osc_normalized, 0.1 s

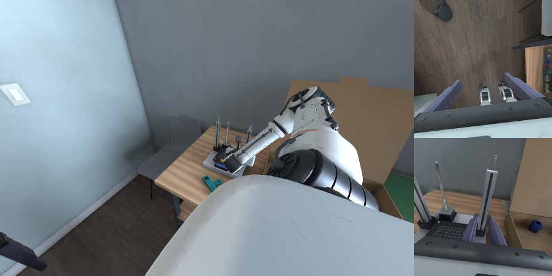R 219 -690 111, 1 -91 -41, -100 -2 1, 28. L 479 95 192, 0 0 -100, 0 -100 0, 128. Base. Head -60 34. Camera 114 -77 591, 41 -72 -57, -87 -50 0

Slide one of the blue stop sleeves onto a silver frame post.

[0.004, 0.017, 0.006, 0.000, 0.000, 0.000, 0.56, 0.000, 0.000, 0.000, 0.000, 0.000, 0.000, -1.00, 0.000, 0.000, 0.000, 0.000, 0.000]
